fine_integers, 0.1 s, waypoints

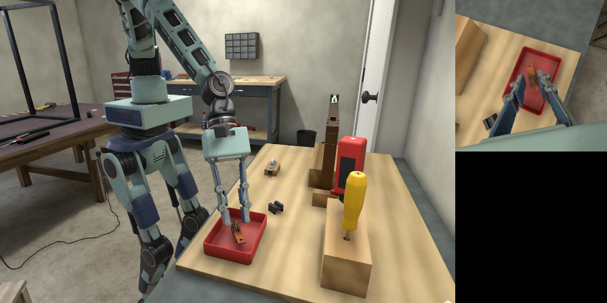R 581 -305 73, 36 -35 -87, -69 -72 1, 28. Camera 835 -728 398, -50 79 -35, 85 53 -3
58106,-30482,7325,26516,-10637,7053,2755

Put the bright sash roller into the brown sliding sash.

57290,-25903,10555,26497,-10729,6966,3359
